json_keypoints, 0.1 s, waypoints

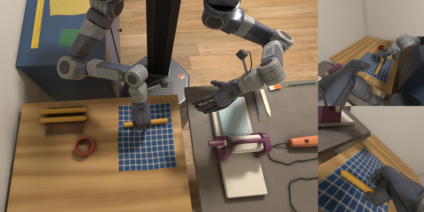R 454 -32 42, 0 0 -100, 98 22 0, 30, tips 15 24 124, 21 69 125, 4 70 126, -13 69 121, -28 71 109. L 374 191 207, -33 -46 -82, -82 57 1, 96, tips 15 12 123, 21 -106 124, 4 -106 125, -13 -107 122, -28 -104 102. Base. Camera 714 11 939, -35 1 -94, -8 100 4
{"right": {"points": [454.5, -32.0, 161.9, 429.9, -37.6, 42.0, 478.8, -26.6, 41.9], "thumb": [14.7, 24.2, 124.5], "index": [20.9, 69.2, 125.5], "middle": [3.8, 69.5, 125.6], "ring": [-12.7, 69.1, 121.4], "little": [-27.7, 70.8, 109.3]}, "left": {"points": [413.5, 246.7, 305.5, 326.3, 223.8, 207.4, 421.9, 158.0, 206.3], "thumb": [15.1, 12.0, 123.1], "index": [21.1, -105.7, 124.2], "middle": [4.0, -106.2, 125.3], "ring": [-12.5, -106.9, 121.6], "little": [-28.1, -104.4, 102.2]}, "base": [0.0, 0.0, 0.000]}

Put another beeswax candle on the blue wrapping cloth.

{"right": {"points": [460.6, -111.7, 181.9, 436.6, -117.2, 62.0, 484.2, -106.5, 61.9], "thumb": [14.8, 24.4, 124.4], "index": [20.8, 68.0, 124.9], "middle": [3.8, 68.5, 125.6], "ring": [-12.7, 70.0, 122.0], "little": [-27.7, 71.4, 109.3]}, "left": {"points": [413.1, 245.9, 305.8, 326.0, 223.2, 207.6, 421.5, 157.4, 206.5]}, "base": [-0.3, 0.1, 0.000]}
